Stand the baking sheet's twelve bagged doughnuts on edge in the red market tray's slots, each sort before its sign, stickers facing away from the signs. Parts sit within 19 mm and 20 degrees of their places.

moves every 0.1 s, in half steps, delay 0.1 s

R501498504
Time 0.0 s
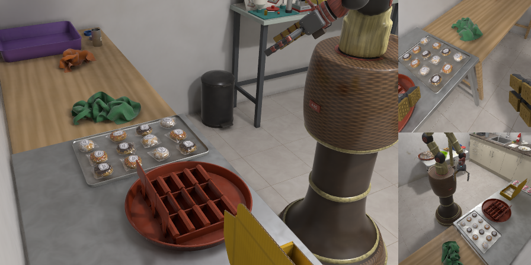C532 R557614552426564523539513591132e643489592

R501498504 B502497500
B508490501
B516480502
B524470503
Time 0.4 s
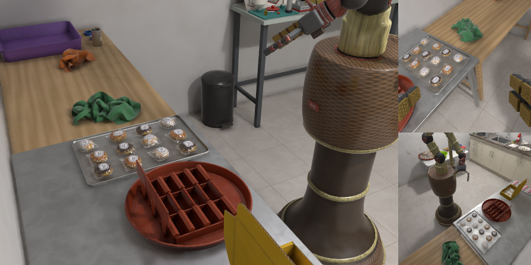C532 R555614553426563523539513591132e641489593

B531461503
B536454504
B539450505
B541448505
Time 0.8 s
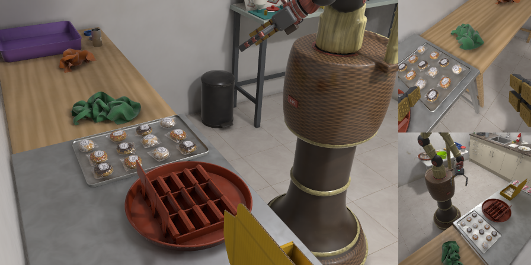C532 R536614563426564522538513592132e624489602

B541449504
B539451504
B535456504
B529463504
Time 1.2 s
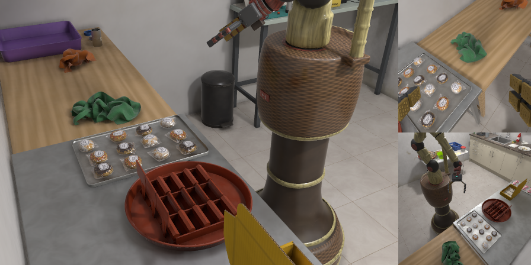C532 R512614573426564521537513592132e600489614

B522471503
B515481502
B507491500
hold
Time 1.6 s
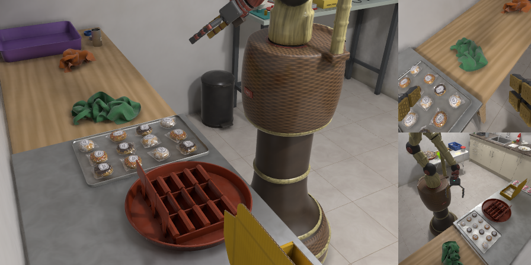C532 R500614580426564520536513592132e586489623

R505496497
hold
hold
hold
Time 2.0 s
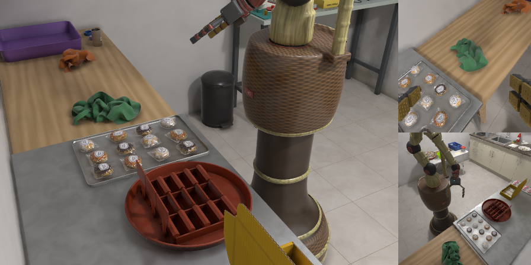C532 R502614579426564521536513592132e586489622

hold
hold
hold
hold
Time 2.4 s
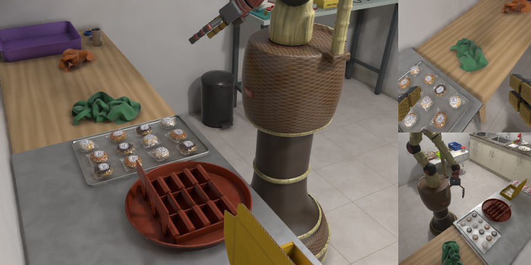C532 R501614579426564521536513592132e586489622

hold
hold
R501498502498502501500
R502502501494504500500
R504506499489506499500
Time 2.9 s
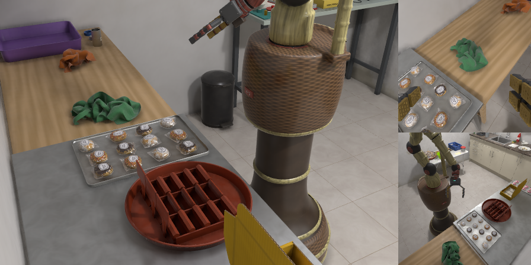C532 R501614579426564521537514592132e586489622

R505508497485510498500e497500497
R506510492481514497500e494496493
R508514490476516496500e494494491
R507516488472518495500
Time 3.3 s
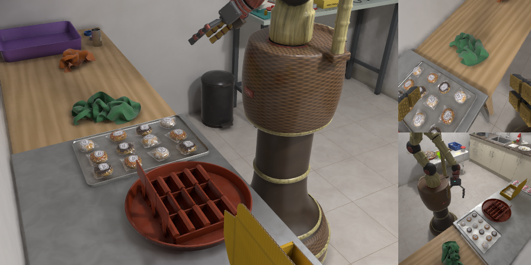C532 R502617578429567519545523586132e585489621

R509518487467522494500
R512520484463528493500
R514522482461532492500
R513522478458534490500
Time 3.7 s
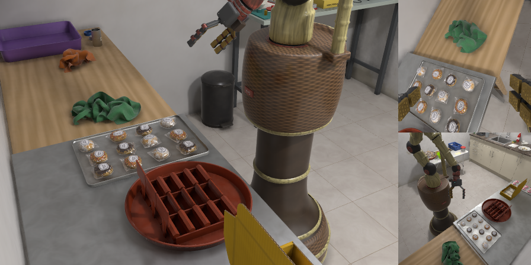C532 R504622574434574514560540569132e585490621

R514522474454536489500
R515522471451540488500
R514520467451546486500
R516520465448550485500
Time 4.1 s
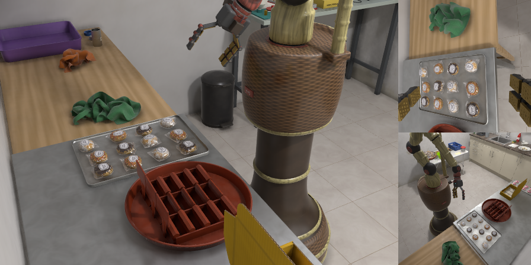C532 R507627568443582505579552533132e585491622

R514518459448552483500
R514516459445554481500
R511512456445556479500
R511508454444560477500
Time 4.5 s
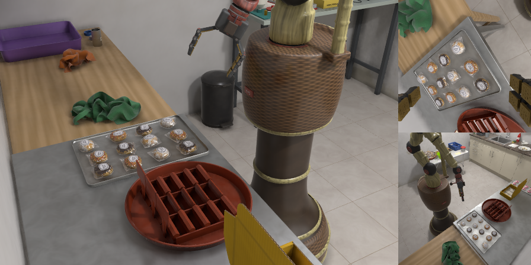C532 R509631559453588493587544480132e584494621

R508504452446562475500
R508500450447562473500
R505496449447564471500
R504496451446568469500
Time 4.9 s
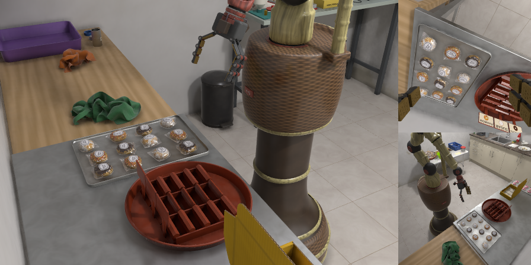C532 R511632548463590477571511431132e583494620

R502498454448570466500
R499496459451570463500
R496496460452570461500e502530506
R498488455448572458500e505536511
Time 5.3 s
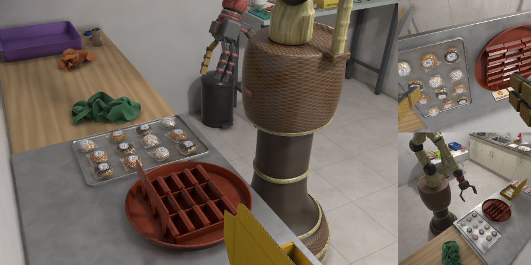C532 R510633538469587462525469408132e579493616

R491482451442582453500e496526501
R480478447439590448500
R469468444436592446500e493522498
R467470453439586448500
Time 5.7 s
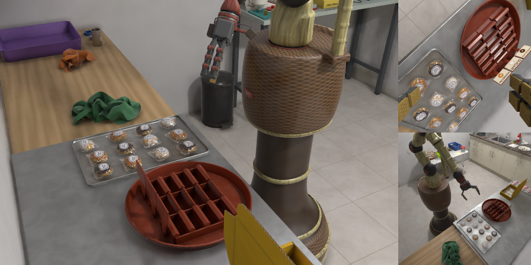C532 R509631531471582451479445419132e579497616

R468472463444576453500
R471474475454560460500
R473476482460550467500
R471478485463546468500
